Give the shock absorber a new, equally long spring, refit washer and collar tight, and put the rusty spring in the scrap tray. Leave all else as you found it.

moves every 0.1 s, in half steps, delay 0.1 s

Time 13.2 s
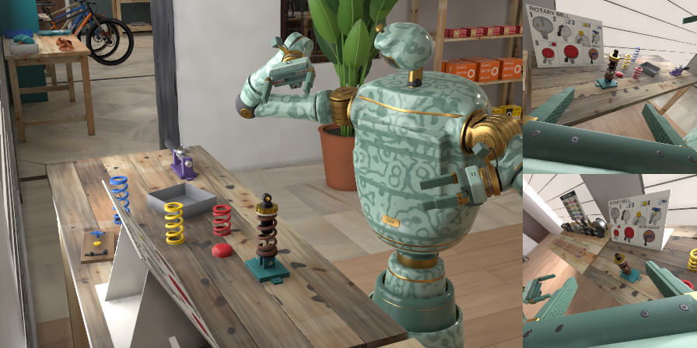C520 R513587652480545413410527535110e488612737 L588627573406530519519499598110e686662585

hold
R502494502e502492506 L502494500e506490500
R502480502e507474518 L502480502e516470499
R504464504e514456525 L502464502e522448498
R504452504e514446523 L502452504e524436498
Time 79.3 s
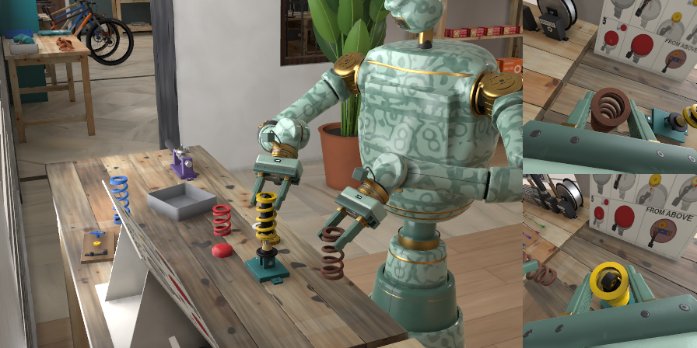C520 R498644591467561428409500541050e507629700 L534645550431560459449500586050e643615559

R502540502
R502524502
R502516502500500500522
R502508502
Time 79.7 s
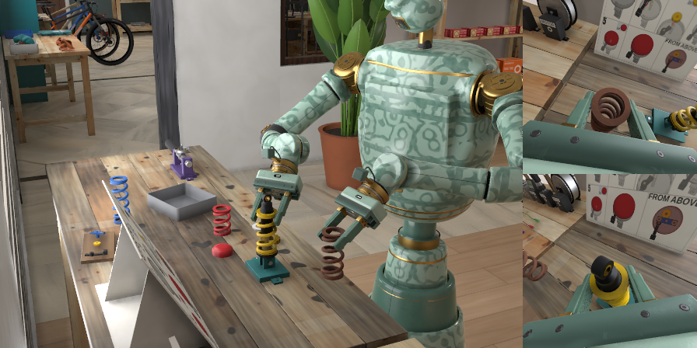C520 R498651591467561428409500541068e508631701 L534645550431560459449500586050e643615559

hold
hold
hold
hold
R500484502500500500506
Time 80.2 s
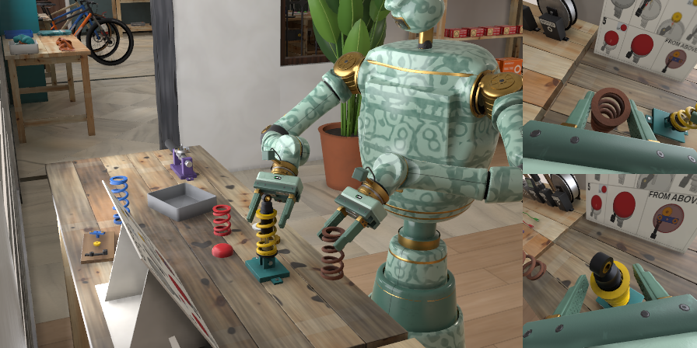C520 R498652591467561428409500541072e509632701 L534645550431560459449500586050e643615559

R502470502
R507464508
R511472517
R523496537502504500500
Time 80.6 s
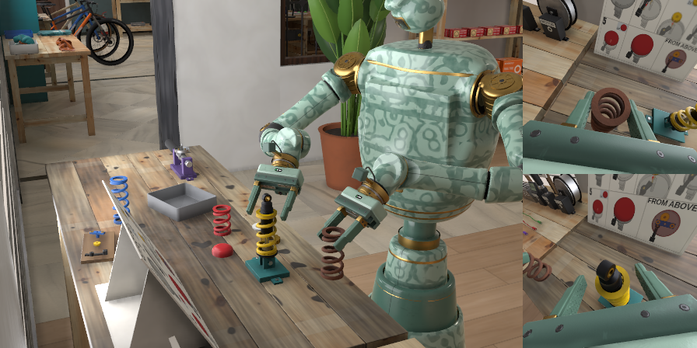C520 R500645593467561428409500541078e507630702 L534645550431560459449500586050e643615559

R532522554502510498500
R535540568502514498500
R530550580504516498500e524540558
R518552589504516498500
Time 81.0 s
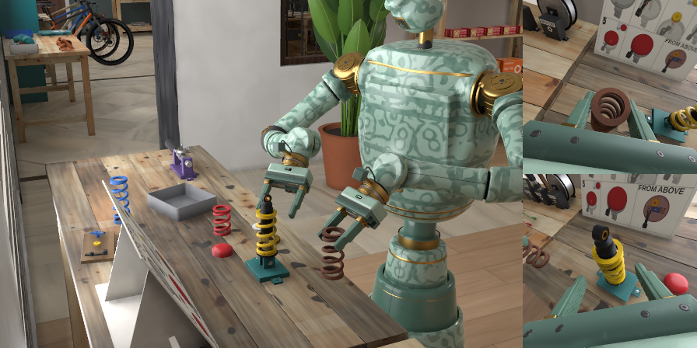C520 R506653606462563432413500549078e510636712 L534645550431560459449500586050e643615559

R502548594504516498500
R491542595504516498500
R483540599504516498500
R477536600504516498500
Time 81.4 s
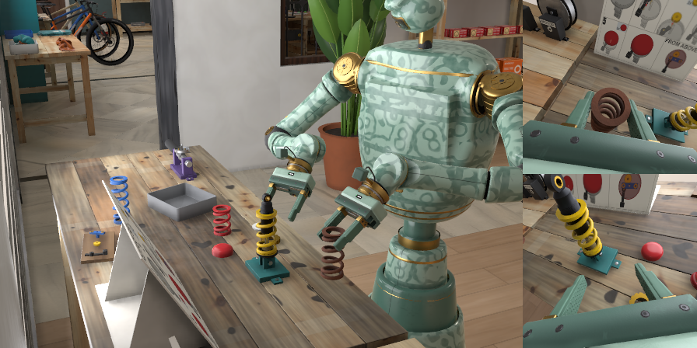C520 R505662627455565438419500559078e512638730 L534645550431560459449500586050e643615559

R475534598504516498500
R473534596504518498500
R470536594504518498500
R472542590502516496500
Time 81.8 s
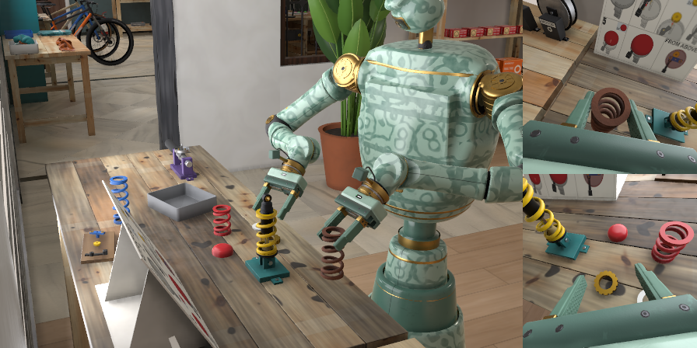C520 R499669647449567446427500568078e513632748 L534645550431560459449500586050e643615559

R475542580502512498500
R484538557502508500500
R492530533
R497516512
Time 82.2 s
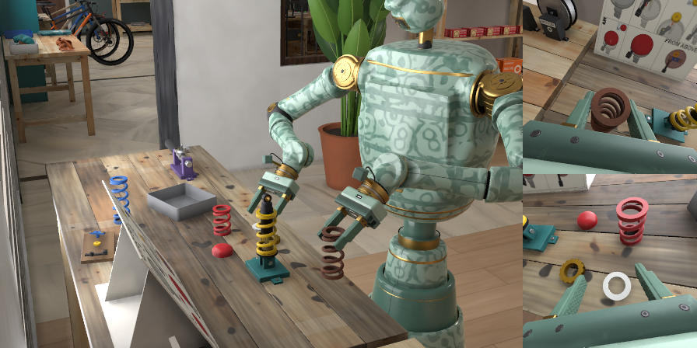C520 R495678659447568449431500573078e514626757 L534645550431560459449500586050e643615559

hold
hold
hold
R502506500500500500488
R502514500
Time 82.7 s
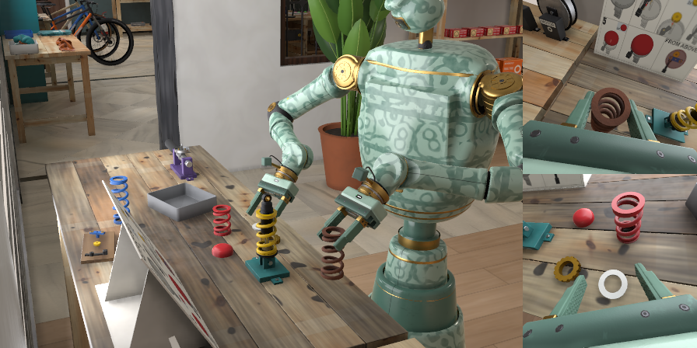C520 R494678660447568450431500573077e514626757 L534645550431560459449500586050e643615559

R502518500
R502518500
R502516500
R500512502
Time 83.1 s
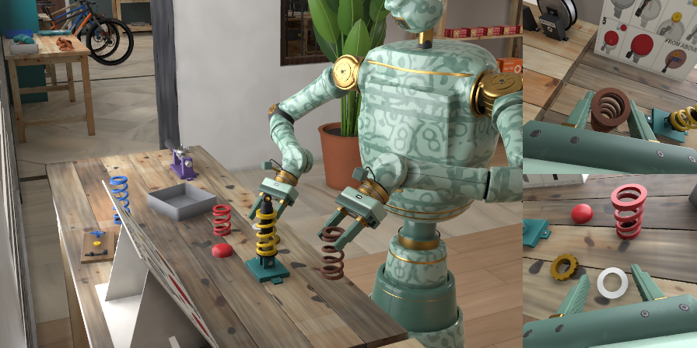C520 R495682660447568450431500573066e515628757 L534645550431560459449500586050e643615559

R500506502
hold
hold
R502498500502500498482
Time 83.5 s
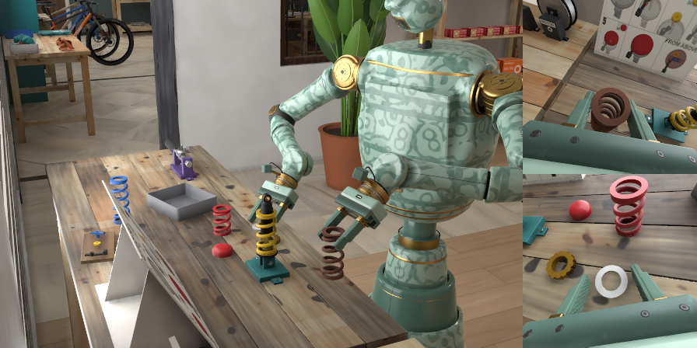C520 R494684660447568450431500573066e515628757 L534645550431560459449500586050e643615559

hold
R500500500500500500500
hold
hold
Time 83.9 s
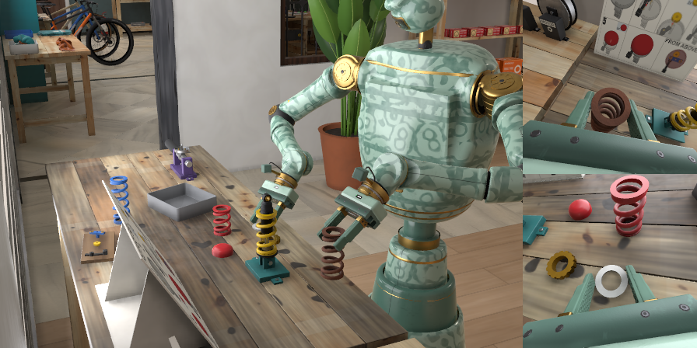C520 R494684660447569450431500573051e515628757 L534645550431560459449500586050e643615559

R500498502500500500496
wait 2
R502500500
R502496500
R500484500
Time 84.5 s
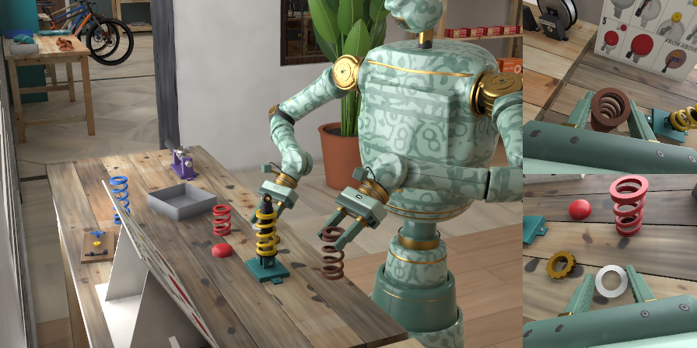C520 R495683660447569450431500573051e515628757 L534645550431560459449500586050e643615559

R500464498
R501438486500496500500
R502418470500492500500
R503406458500490500500
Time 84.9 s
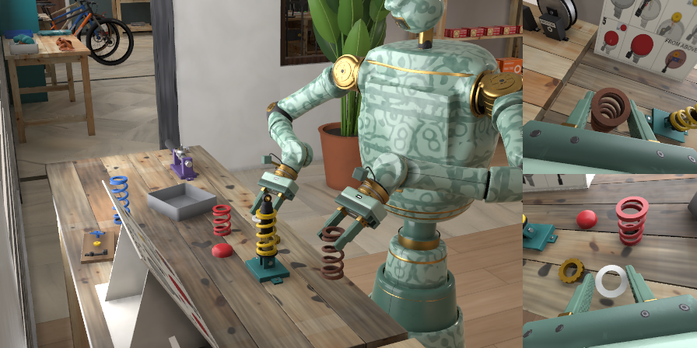C520 R495672657449569449429500571051e512625756 L534645550431560459449500586050e643615559

R503402452500488500500
R502402448500486500500
R504404446500486500500
R504406444500486502500
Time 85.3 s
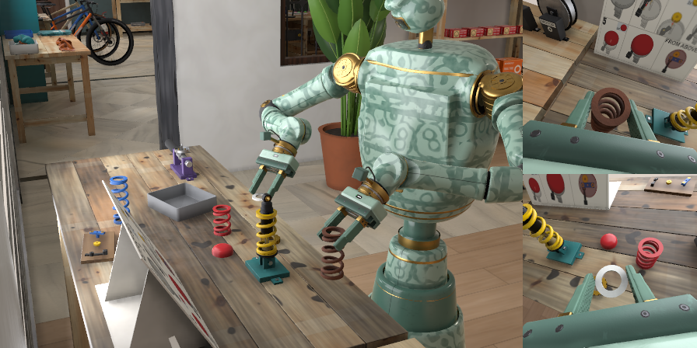C520 R496651646454569444423500564051e506623746 L534645550431560459449500586050e643615559

R504410442500486502500
R505418433500486500500
R505424425500486500500
R506436413498484500500e485494401
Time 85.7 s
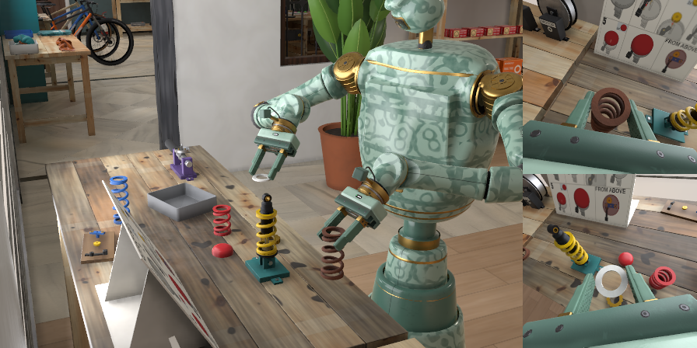C520 R497633631460569440417500555051e499620729 L534645550431560459449500586050e643615559

R507450403498486500500e493498398
R507470399498486500500e501498400
R509486395500486500500e509500403
R507502397498488502500
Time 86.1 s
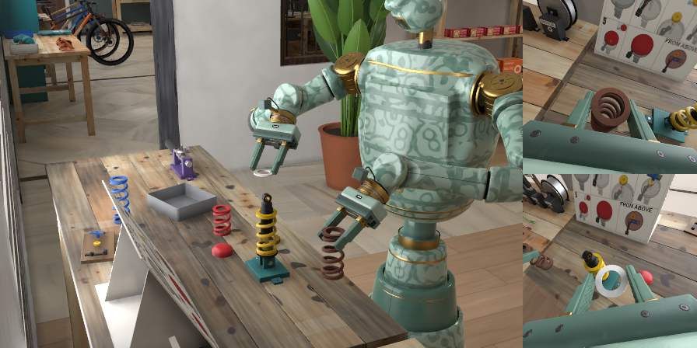C520 R498626610467569436411500546051e499620708 L534645550431560459449500586050e643615559

R507512401498490502500
R505516427498492500500
R503514456
R501508482
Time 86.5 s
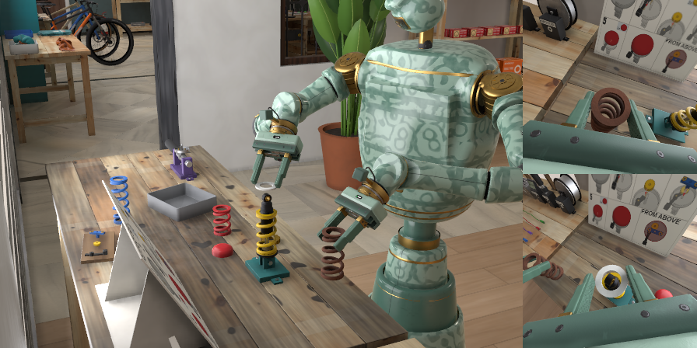C520 R499629593471569434409500541051e503620695 L534645550431560459449500586050e643615559

R500504496
hold
hold
hold
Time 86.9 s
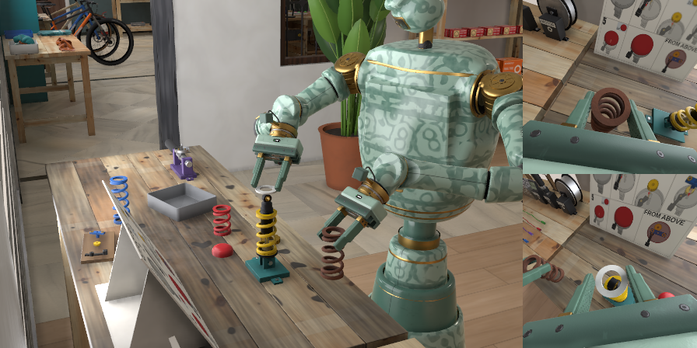C520 R499629593470569434409500541051e503620694 L534645550431560459449500586050e643615559

hold
R502514502
R502528502
R502538502
R502542504
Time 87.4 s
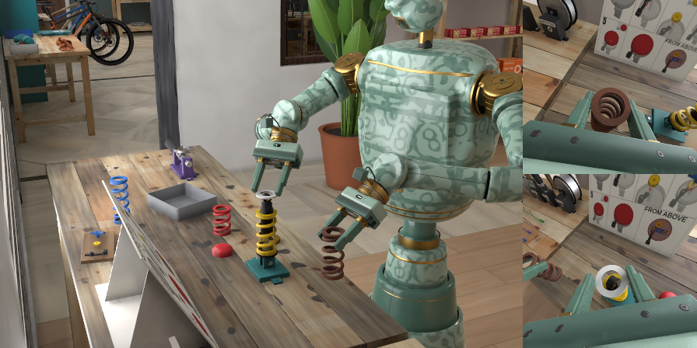C520 R499634593470569434409500541051e504623696 L534645550431560459449500586050e643615559

R500536502
R500528502
R502520502
R502518502
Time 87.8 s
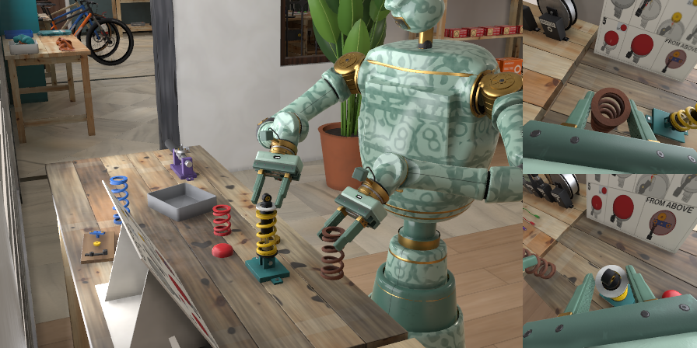C520 R499641593470569434409500541051e506626697 L534645550431560459449500586050e643615559

R500514502
R500510500500500500519
hold
hold
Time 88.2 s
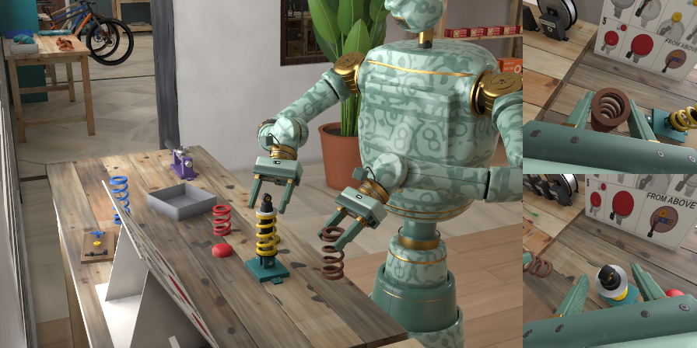C520 R499644593470569434409500541070e506627698 L534645550431560459449500586050e643615559

hold
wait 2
R502484502500500502508
R502472506
R508476522506498500500
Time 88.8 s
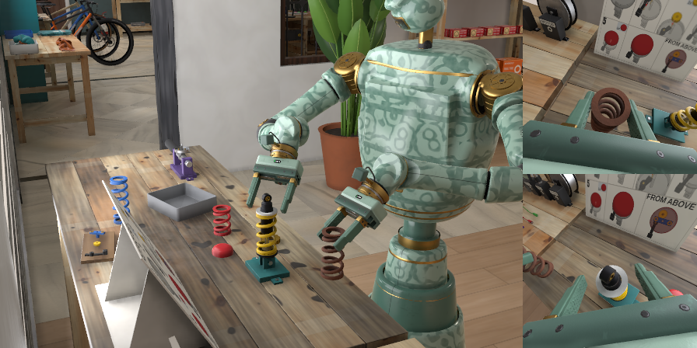C520 R499641593470569434409499541078e505625697 L534645550431560459449500586050e643615559

R515492541514496499500e493496513
R522512557524494500500
R527530568532492500500
R527538572536490498500
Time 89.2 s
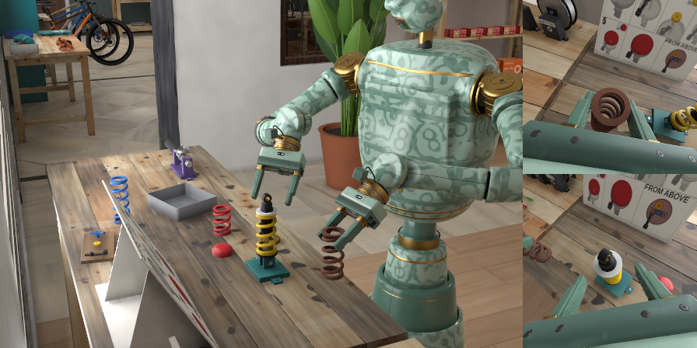C520 R504643604472578444407493536078e503624701 L534645550431560459449500586050e643615559

R527542574538488495500
R525546572536488494500
R519550571536488492500
R511554569537486489500
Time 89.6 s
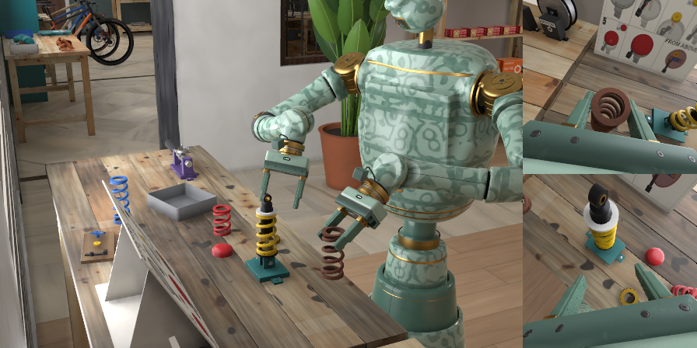C520 R508653619480591464404489526078e501622706 L534645550431560459449500586050e643615559

R503556566535484490500
R490562561535484488500
R482564551533486486500
R477564542531486486500
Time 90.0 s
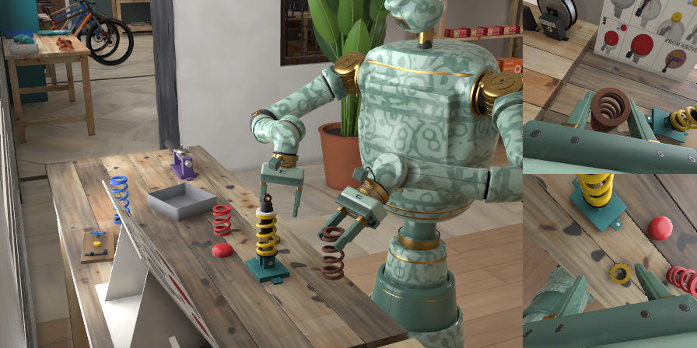C520 R507665632491599486401493512078e500622710 L534645550431560459449500586050e643615559

R478564536529486486500
R484554525519490489500
R493540515510494493500
R498522506
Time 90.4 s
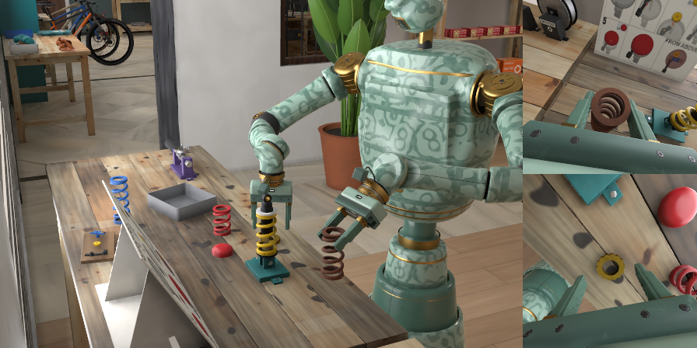C520 R503677637500600500400500504078e502624709 L534645550431560459449500586050e643615559

hold
hold
hold
R500508500500500500490e508512499
R502518500
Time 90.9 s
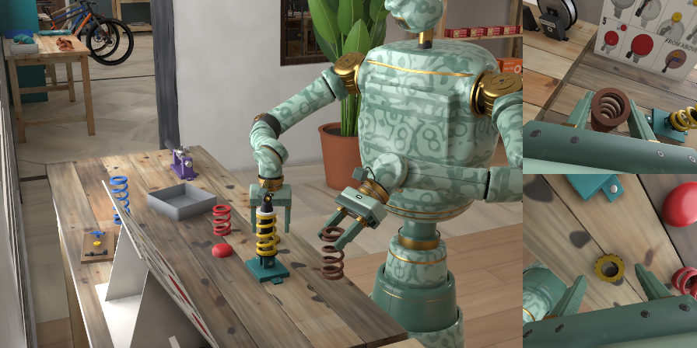C520 R503678637500600500400500504078e502626709 L534645550431560459449500586050e643615559

R502524500
R500524502
R502520502
R502514500
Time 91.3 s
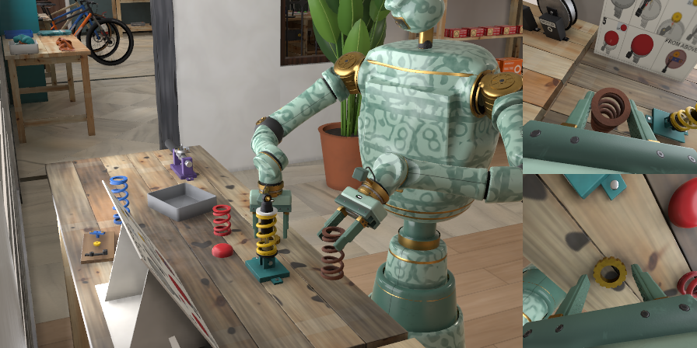C520 R503684637500600500400500504068e504628709 L534645550431560459449500586050e643615559

R502508500
hold
hold
R500498502500500500478
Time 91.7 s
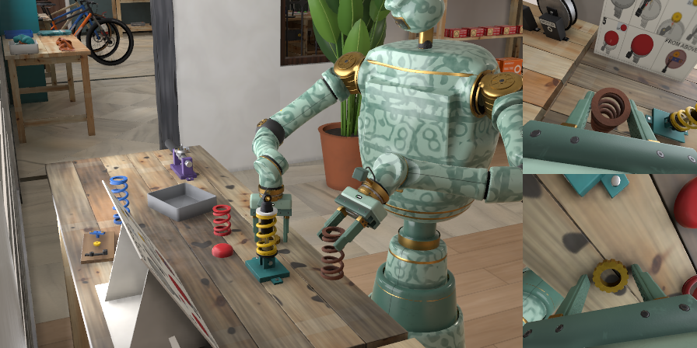C520 R503685637500600500400500504068e505629709 L534645550431560459449500586050e643615559

hold
hold
hold
hold
R500500500500500500490
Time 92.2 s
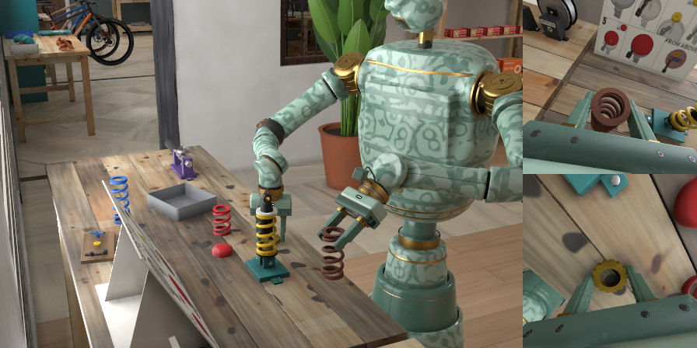C520 R503685637500600500400500504052e505629709 L534645550431560459449500586050e643615559

hold
hold
R502484500
R502464500
